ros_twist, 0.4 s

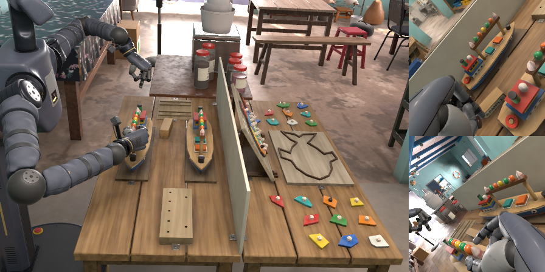R 404 -83 180, -25 95 -19, 97 26 1, 11, tips 16 29 124, 16 68 125, 7 44 65, -10 42 58, -21 41 53. L 430 227 221, 0 1 -100, -90 43 0, 0, tips 21 -44 80, 17 -47 124, 6 -44 74, -10 -40 66, -22 -38 60. Camera 467 -1463 914, 13 87 -48, 99 -11 6

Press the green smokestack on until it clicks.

right_twist: {linear: {x: 0.007, y: -0.032, z: 0.086}, angular: {x: -0.26, y: -0.14, z: 0.08}}
right_gripper: {position: 0.043}
right_thumb: {thumb_x: -0.003, thumb_y: -0.058, thumb_z: 0.000}
right_index: {index_x: -0.002, index_y: 0.057, index_z: 0.000}
right_middle: {middle_x: 0.000, middle_y: 0.000, middle_z: 0.011}
right_ring: {ring_x: 0.000, ring_y: -0.005, ring_z: 0.008}
right_little: {little_x: 0.001, little_y: -0.004, little_z: 0.006}
left_twist: {linear: {x: -0.009, y: -0.143, z: -0.065}, angular: {x: -0.02, y: -0.02, z: 0.41}}
left_gripper: {position: 0.000}
left_thumb: {thumb_x: 0.000, thumb_y: 0.000, thumb_z: 0.000}
left_index: {index_x: 0.000, index_y: 0.000, index_z: 0.000}
left_middle: {middle_x: 0.000, middle_y: 0.000, middle_z: 0.000}
left_ring: {ring_x: 0.000, ring_y: 0.000, ring_z: 0.000}
left_little: {little_x: 0.000, little_y: 0.000, little_z: 0.000}
